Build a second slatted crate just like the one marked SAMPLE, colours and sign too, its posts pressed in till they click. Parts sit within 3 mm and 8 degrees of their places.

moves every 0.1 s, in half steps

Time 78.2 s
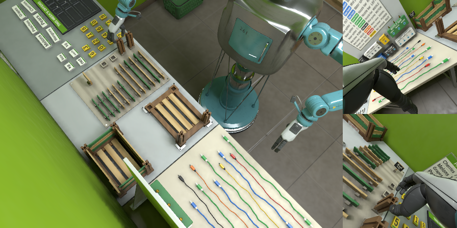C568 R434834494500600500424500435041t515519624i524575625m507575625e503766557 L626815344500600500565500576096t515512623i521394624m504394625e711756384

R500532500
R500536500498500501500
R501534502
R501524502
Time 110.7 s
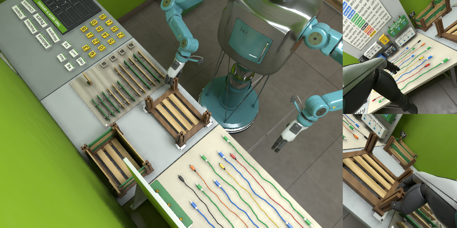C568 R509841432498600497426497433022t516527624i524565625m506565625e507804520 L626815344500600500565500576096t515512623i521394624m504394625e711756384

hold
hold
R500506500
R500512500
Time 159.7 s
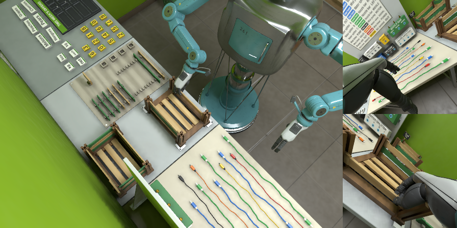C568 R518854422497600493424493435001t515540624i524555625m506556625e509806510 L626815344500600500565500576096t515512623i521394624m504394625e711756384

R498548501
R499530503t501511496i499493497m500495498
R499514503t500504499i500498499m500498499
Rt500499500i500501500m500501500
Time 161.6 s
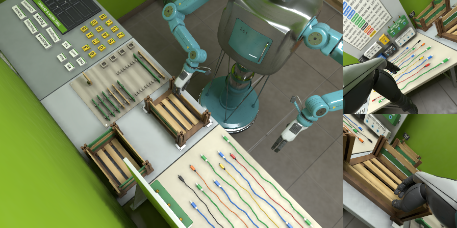C568 R518848422497600492424493435014t515532624i524561625m506562625e509806510 L626815344500600500565500576096t515512623i521394624m504394625e711756384

R495394503e472460484
R490398511
R468426533503500498500
R444460554
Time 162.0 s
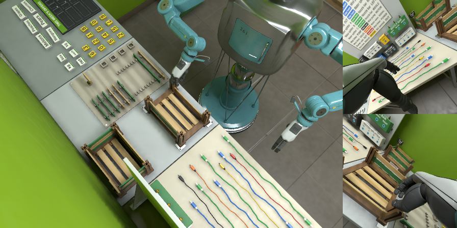C568 R513830427497600493424494435014t515532624i524561625m506562625e503798510 L626816344500600500565500576096t515512623i521394624m504394625e711756384

R429496568
R425520573503500501500
R426532575504500500500
R426536572503500498500e496452591
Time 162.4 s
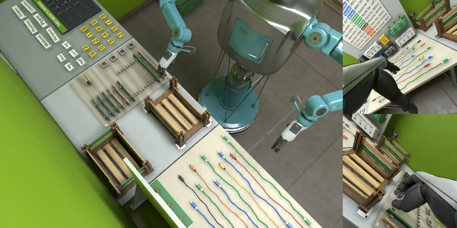C568 R497834442498600495424495435014t515532624i524561625m506562625e500790530 L626815344500600500565500576096t515512623i521394624m504394625e711756384

R425538573
R425538573502500499500
R426540572503500498500
R426540572
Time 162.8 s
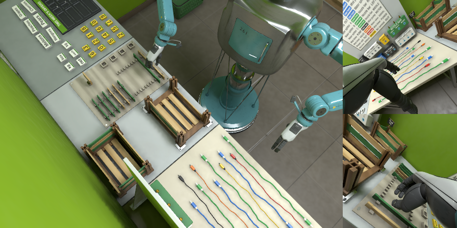C568 R481842457499600497424498435014t515532624i524561625m506562625e501780546 L626815344500600500565500576096t515512623i521394624m504394625e711756384

R426542572503502501500
R428542571503502501500
R430546570503500498500
R432546566
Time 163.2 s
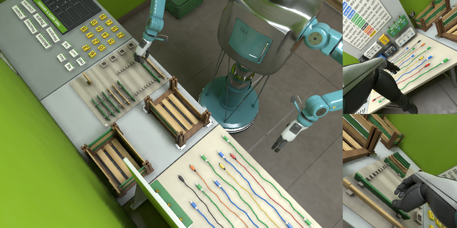C568 R466852472500600499424500435014t515532624i524561625m506562625e502774553 L626815344500600500565500576096t515512623i521394624m504394625e711756384

R449540551
R468530533
R485518514
R495508503
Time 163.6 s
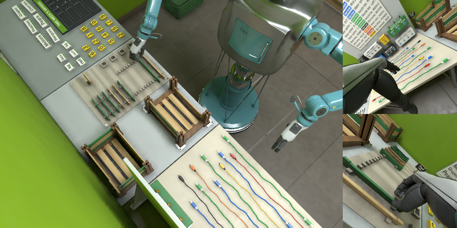C568 R460857478500600499424500435014t515532624i524561625m506562625e503774554 L626815344500600500565500576096t515512623i521394624m504394625e711756384

hold
hold
hold
R500510500503502501500
R498522501
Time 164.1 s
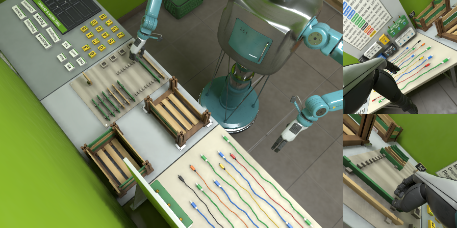C568 R460858478500600500424500435014t515532624i524561625m506562625e503775553 L626815344500600500565500576096t515512623i521394624m504394625e711756384

R498528501
R500526500
R500516500
hold
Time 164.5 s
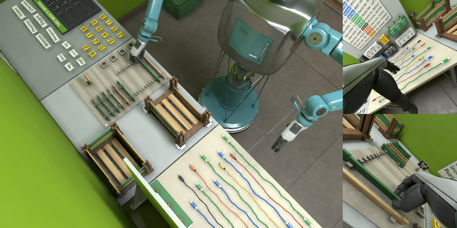C568 R460863479500600501423500436014t515532624i524561625m506562625e503778552 L626815344500600500565500576096t515512623i521394624m504394625e711756384

R500500500
Rt500503500i500497500m500498500
Rt500505500i500495500m500495500
Ri500495500
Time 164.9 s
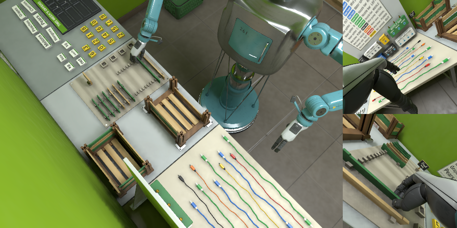C568 R460863479500600501423500436008t515535624i524558626m506559625e503778552 L626815344500600500565500576096t515512623i521394624m504394625e711756384

Rt500504500i500495500m500495500
Rt500504500i500495500m500495500
Rt500499500i500499500m500495500
Rt500501499i500498499m500500499
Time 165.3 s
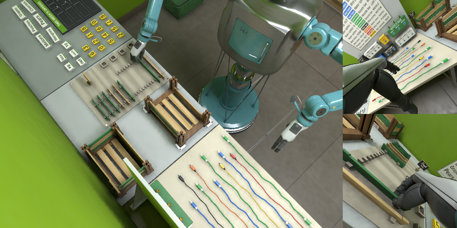C568 R460863479500600500423500436004t515536625i524555626m506555626e503778552 L626815344500600500565500576096t515512623i521394624m504394625e711756384

Rt500508497i499496498m500498498
Rt501515495i499494497m500496497
Rt502517494i498492497m500494497
hold
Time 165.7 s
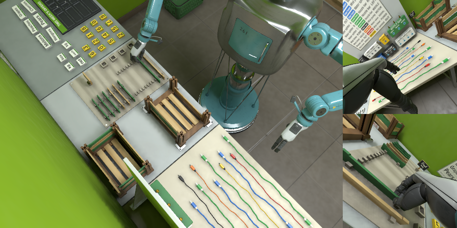C568 R459863479500600501423500436001t515539624i524555625m507555625e503778552 L626815344500600500565500576096t515512623i521394624m504394625e711756384

hold
R500484500m499493497
R500462500
R500436500
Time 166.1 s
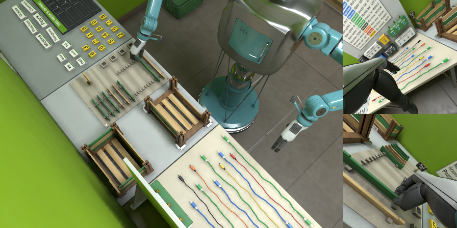C568 R459858479500600501423500436001t515539624i524554625m506555625e503776553 L626815344500600500565500576096t515512623i521394624m504394625e711756384

R502416499
R506402494
R513398487
R527402472
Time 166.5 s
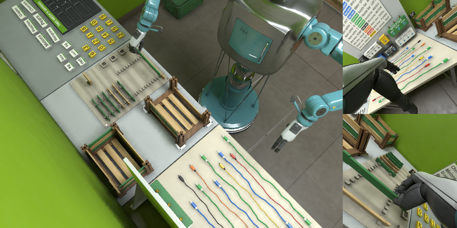C568 R462837477499600500423500436001t515539624i524554625m506555625e503766557 L626815344500600500565500576096t515512623i521394624m504394625e711756384

R543414455499498498500
R558436442
R568456431498500497500
R571472425e478540452
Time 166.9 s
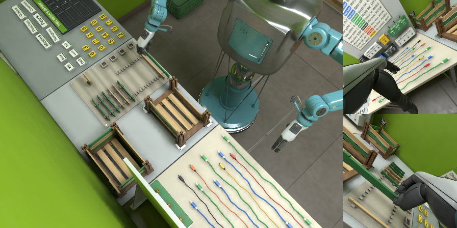C568 R475824464501600499424500436001t515539624i524554625m506555625e502767554 L626815344500600500565500576096t515512623i521394624m504394625e711756384

R575484423
R577490422499500498500
R579494422
R577498422497498499500
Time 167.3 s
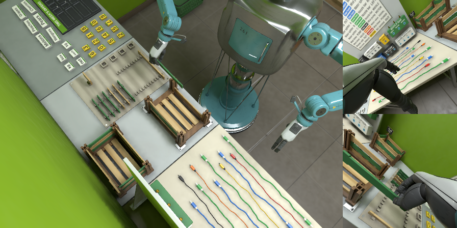C568 R491822447502600499424500436001t515539624i524554625m506555625e497778539 L626815344500600500565500576096t515512623i521394624m504394625e711756384

R577502422497498499500
R578504423
R579506422499500498500
R578512423e516538397
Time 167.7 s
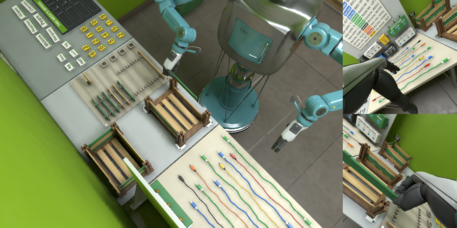C568 R508824431503600498424500435001t515539624i524554625m506555625e498790518 L626815344500600500565500576096t515512623i521394624m504394625e711756384

R572518426497500499500e522530408
R551524449
R529528474
R511520491
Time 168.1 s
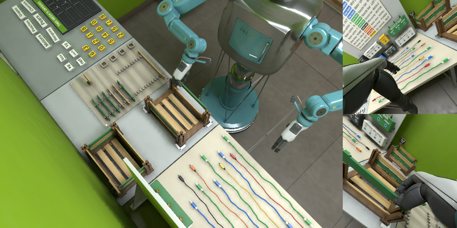C568 R517829421503600497424500435001t515539624i524554625m506555625e502795504 L626815344500600500565500576096t515512623i521394624m504394625e711756384

R502508496
hold
hold
R500500500
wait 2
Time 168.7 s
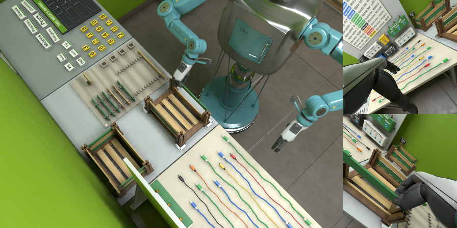C568 R517829421503600496424500435001t515539624i524554625m506555625e503796504 L626815344500600500565500576096t515512623i521394624m504394625e711756384

R503506501494500501500
R504510502489500502500
R502514503
R501516502
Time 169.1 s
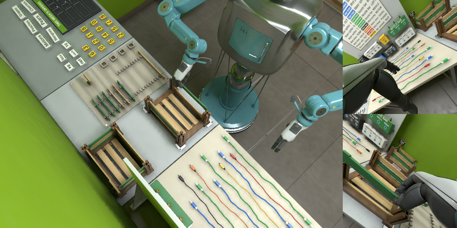C568 R518831421502600492424496435001t515539624i524554625m506555625e503797506 L626815344500600500565500576096t515512623i521394624m504394625e711756384

R499514503
R498510504
R497508502502500503500
R500510500503500505500
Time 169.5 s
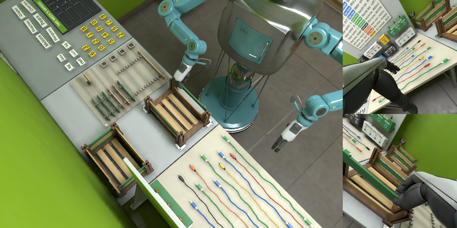C568 R517834422500600493424496435001t515539624i524554625m506555625e504798507 L626815344500600500565500576096t515512623i521394624m504394625e711756384

R501506497
R502504499503500501500
R500502500
hold
hold
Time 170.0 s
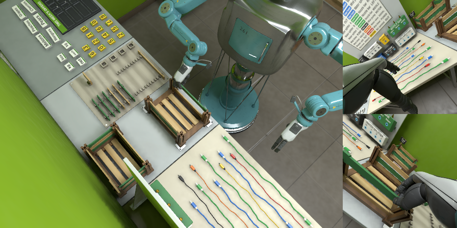C568 R517835422500600494424496435001t515539624i524554625m506555625e504798506 L626815344500600500565500576096t515512623i521394624m504394625e711756384

R500506500501500502500
R500512500502500503500
R503512498
R503506498
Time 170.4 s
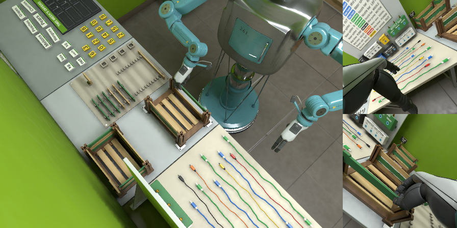C568 R518836422498600495424495435001t515539624i524554625m506555625e505799505 L626815344500600500565500576096t515512623i521394624m504394625e711756384

R502506499
R500508500497500499500
R498508501
R498510504
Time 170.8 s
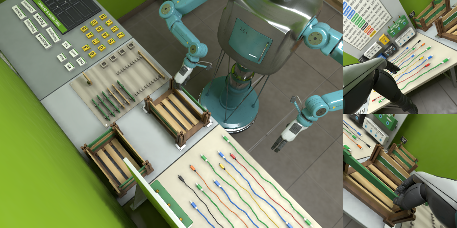C568 R518838422498600494424495435001t515539624i524554625m506555625e505800506 L626815344500600500565500576096t515512623i521394624m504394625e711756384

R498520504
R498532501
R500546500503500501500
R500554500
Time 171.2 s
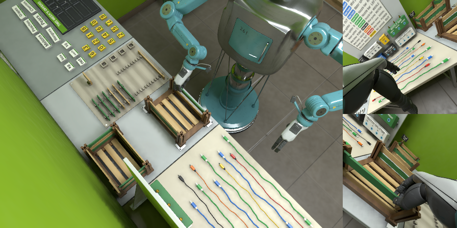C568 R517844422498600495424495435001t516539624i524554625m506555625e506802507 L626815344500600500565500576096t515512623i521394624m504394625e711756384

R500542500e505510501
R498526501t501511497i499493498m500496498
R498510501t500504499i500498499m500498499
Rt500499500i500501500m500501500
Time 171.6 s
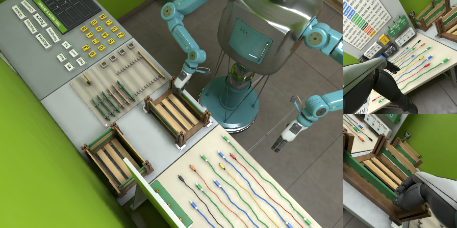C568 R517850422498600495424495435001t515538624i524554626m507555625e507803508 L626815344500600500565500576096t515512623i521394624m504394625e711756384

Rt500499500i499502500
Rt500498500i499502500m500502500
Rt500498500i500502500m500503500
Rt500496500i500504500m500504500
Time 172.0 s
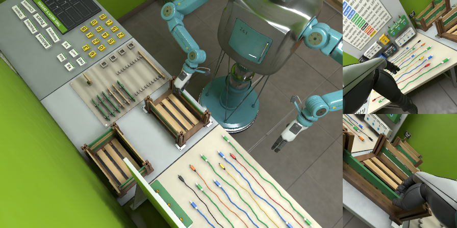C568 R517851422498600495424495435006t515536624i523557626m506557625e507804508 L626815344500600500565500576096t515512623i521394624m504394625e711756384

Rt500498500i500505500
Rt500498500m500502500
Ri500502500
Rm500501500
hold
